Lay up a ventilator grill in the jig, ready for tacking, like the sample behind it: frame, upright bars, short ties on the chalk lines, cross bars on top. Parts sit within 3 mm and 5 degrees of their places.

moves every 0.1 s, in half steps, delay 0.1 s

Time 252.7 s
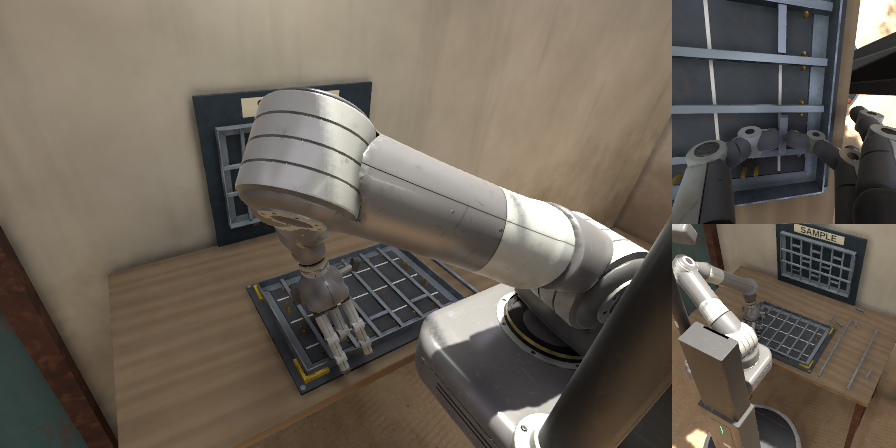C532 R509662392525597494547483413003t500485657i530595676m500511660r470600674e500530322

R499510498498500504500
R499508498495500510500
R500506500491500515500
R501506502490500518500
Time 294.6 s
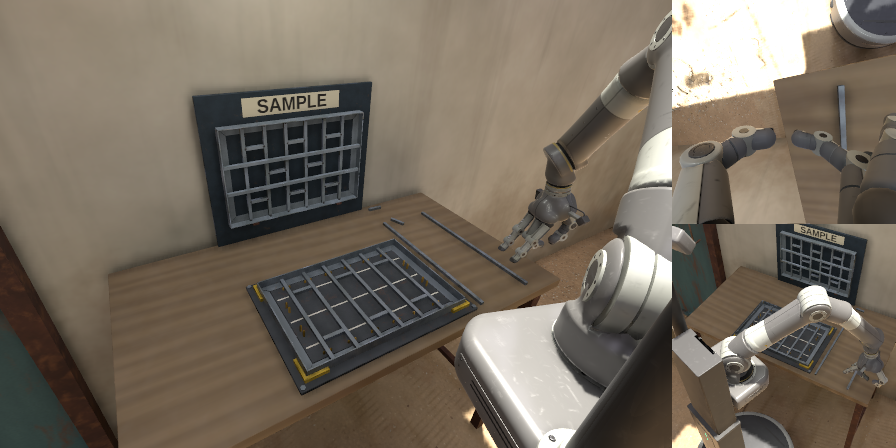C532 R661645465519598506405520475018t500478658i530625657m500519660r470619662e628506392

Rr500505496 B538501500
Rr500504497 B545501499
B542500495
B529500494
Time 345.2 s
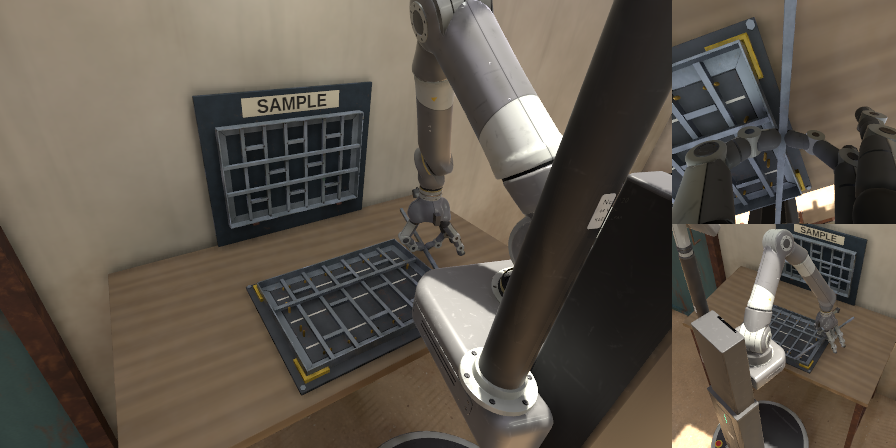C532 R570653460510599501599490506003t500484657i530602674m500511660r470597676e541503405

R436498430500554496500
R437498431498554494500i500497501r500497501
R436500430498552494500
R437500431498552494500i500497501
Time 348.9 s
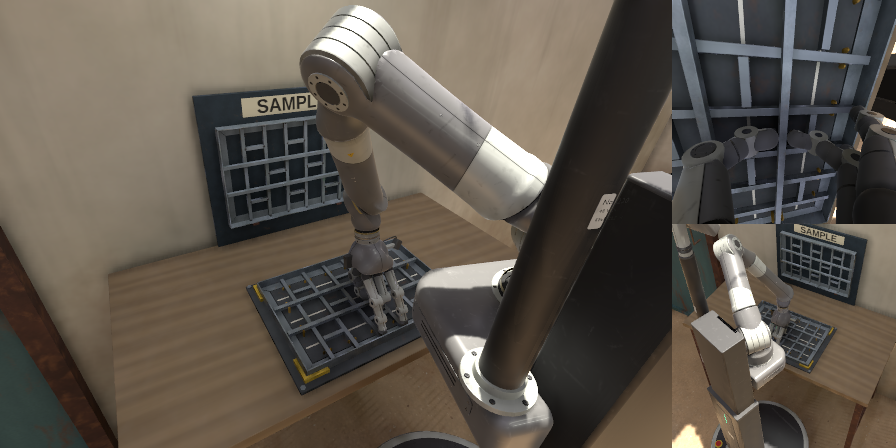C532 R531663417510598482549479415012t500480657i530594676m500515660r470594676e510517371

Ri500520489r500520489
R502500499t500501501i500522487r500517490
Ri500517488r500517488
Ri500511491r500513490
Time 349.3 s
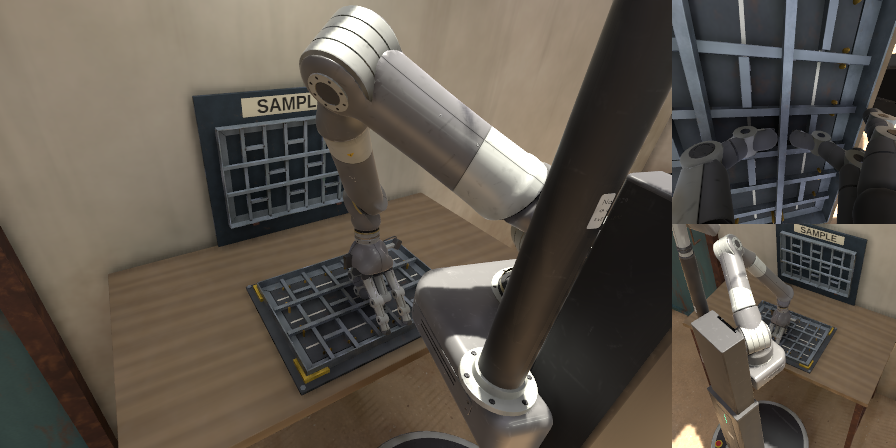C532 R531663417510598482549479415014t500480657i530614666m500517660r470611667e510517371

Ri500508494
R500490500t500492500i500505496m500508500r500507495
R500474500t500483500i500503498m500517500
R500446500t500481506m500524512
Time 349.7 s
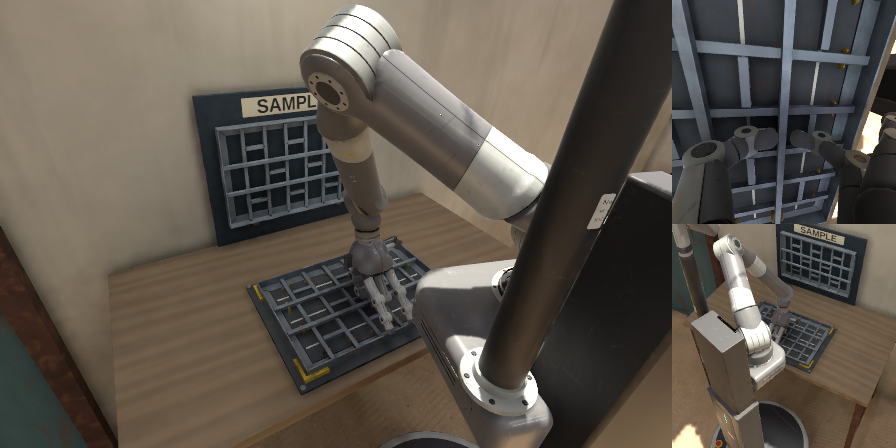C532 R531662417510598482549479415020t500478658i530624658m500521660r470624658e511515370

R500414500t500476516i500503498m500522516
R499396503t500479517i500502498
R498392504501500502500i500501499m500510508
R494392509504500502500
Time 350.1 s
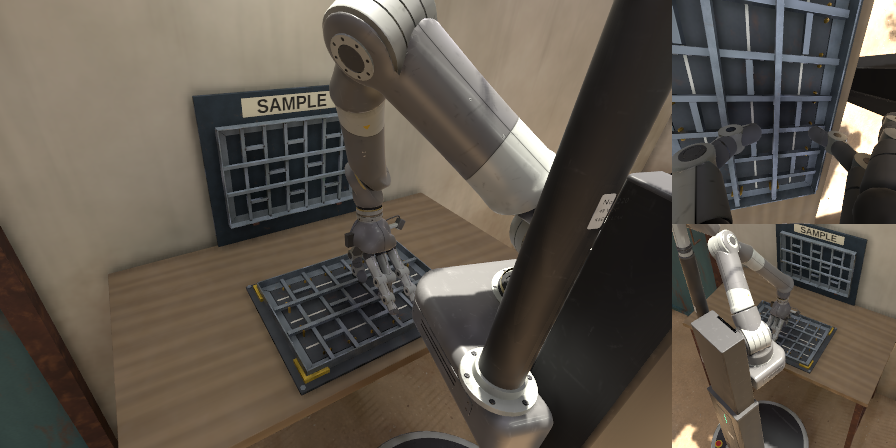C532 R531642418510598483549480415071t500452673i530625657m500546675r470624657e523501360

R490392511506500501500
R481410519510500505500
R468440532517500508500r500500499
R466468536518500510500
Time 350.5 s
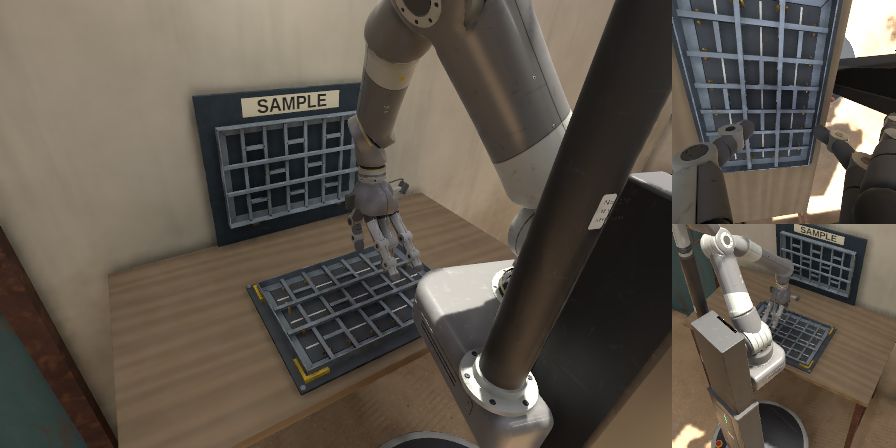C532 R528621421505599490550489414081t500446677i530625657m500551678r470624657e535490351

R472488530515500509500r500501499
R483498518510500505500
R493500507
hold
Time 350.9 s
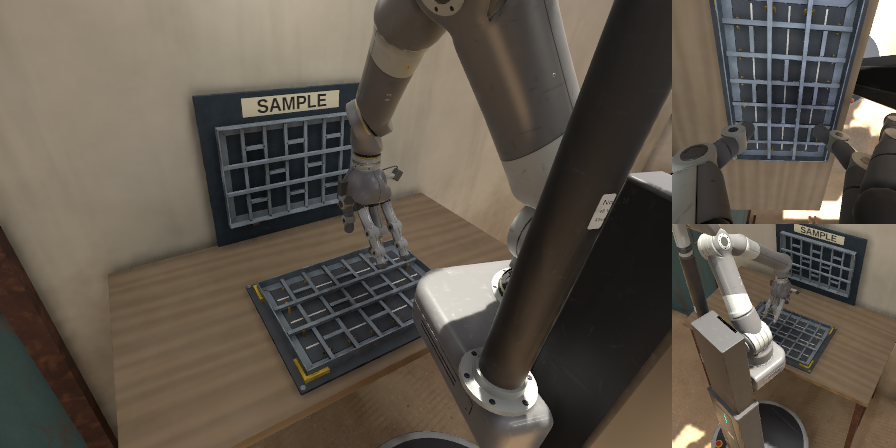C532 R522619427500600499550499414080t500448676i530625657m500550678r470625656e536490349

hold
hold
hold
hold
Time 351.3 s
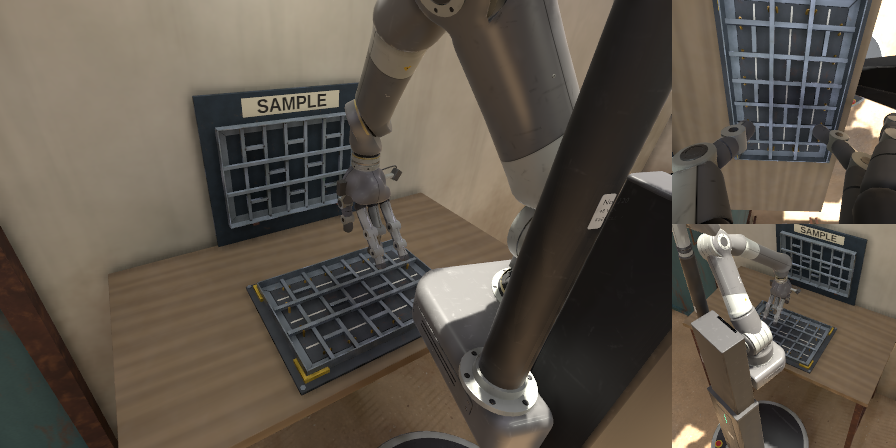C532 R522619427500600500550500414080t500448676i530625657m500550678r470625657e536490349

hold
hold
hold
hold
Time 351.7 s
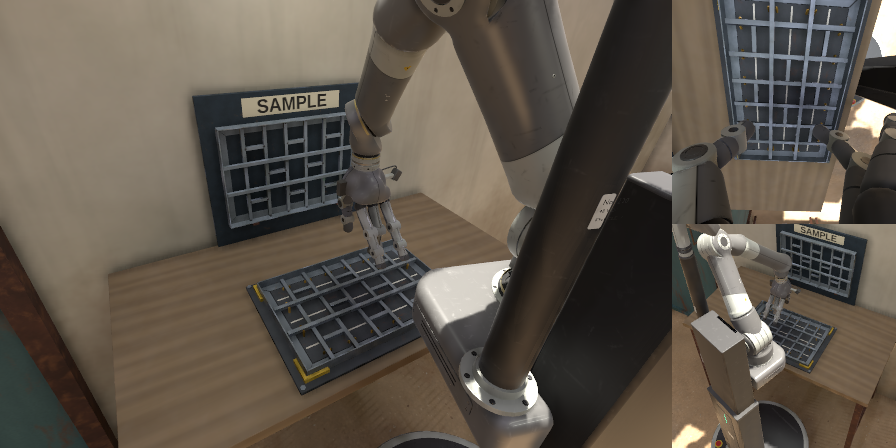C532 R522619427500600500550500414080t500448676i530625657m500550678r470625657e536490349

done
